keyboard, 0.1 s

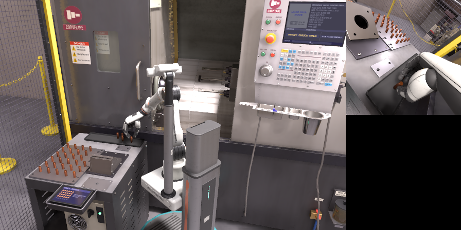R -303 955 1799, -9 100 0, -99 -9 -12, 17, tips 21 47 176, 33 86 178, 8 86 178, -14 57 94, -30 55 84. Base. Camera 1863, 0 40 92, 100 -1 0

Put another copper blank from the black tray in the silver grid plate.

> f3 x7 thumb 0 3 0 index 0 -2 0 middle 0 -2 0
